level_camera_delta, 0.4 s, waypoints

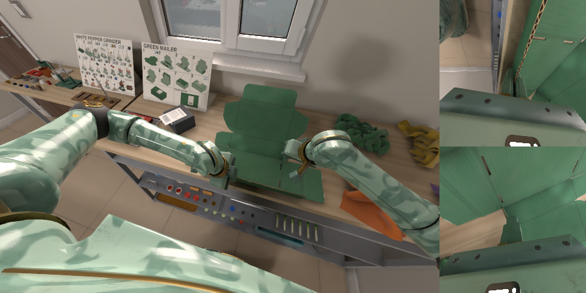R 249 459 321, -5 85 52, -93 -23 30, 0. L 50 516 261, 42 89 17, 29 -31 91, 3. Base. Head 17 52. Camera 563, 0 78 62, 100 0 0

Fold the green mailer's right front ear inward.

R510503383487497501500 L500500500500500500498 B500500500 E499500
